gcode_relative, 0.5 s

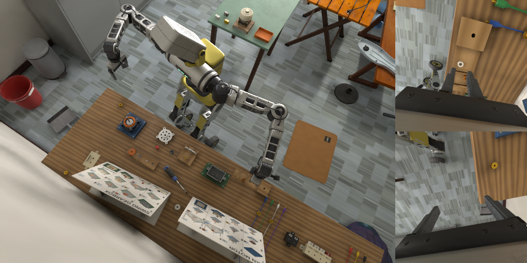R 306 -357 163, 0 0 -100, 97 26 0, 105. L 170 637 69, 0 -1 -100, 97 25 0, 27. Base. Camera 600 582 1394, -27 -25 -93, -72 69 3

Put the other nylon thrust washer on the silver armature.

T2 G91 G1 X-1.3 Y0.7 Z-7.9
